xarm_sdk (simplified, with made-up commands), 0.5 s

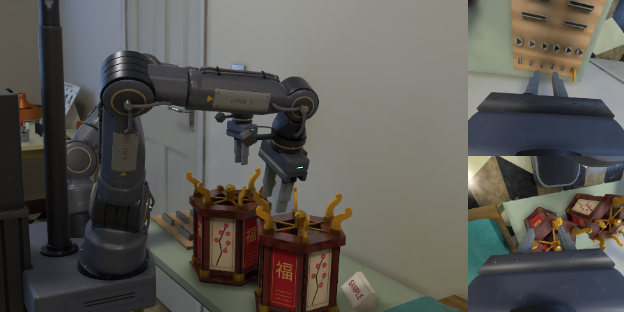R 321 -408 293, 0 29 -96, 1 96 29, 48. L 593 211 216, 0 0 -100, -7 100 0, 25. Base. Camera -312 -1381 642, 47 85 -22, 88 -48 2
right.set_servo_cartesian([320.8, -408.2, 292.6, 162.9, 0.0, 179.4])
right.set_gripper_position(371)
left.set_servo_cartesian([592.7, 210.5, 215.7, -179.9, -0.1, -176.0])
left.set_gripper_position(197)
base.move(0.0, 0.0, 0.0)

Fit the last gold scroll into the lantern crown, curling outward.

right.set_servo_cartesian([321.0, -407.7, 292.6, 162.9, 0.0, 179.4])
left.set_servo_cartesian([641.2, 322.9, 150.0, -180.0, 0.2, -180.3])
base.move(-0.1, -0.1, 0.0)
